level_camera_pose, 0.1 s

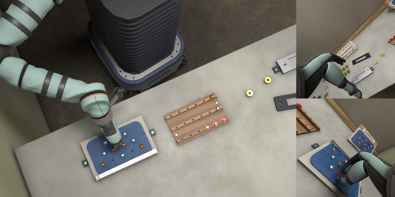R -104 1215 181, 0 100 0, 40 0 -92, 10, tips 13 23 104, 13 55 105, 5 37 62. L 423 970 522, 0 100 0, -54 0 84, 81, tips 13 10 103, 18 -89 104, 3 -90 105. Base. Camera 1265, 0 97 25, 100 0 0
R474804295500600500540500408010t500500500i500500500m500500500 L606742381500600500446500584081t500500500i500500500m500500500 B500500500

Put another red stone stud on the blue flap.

R482801296500600500540500408009m499500500
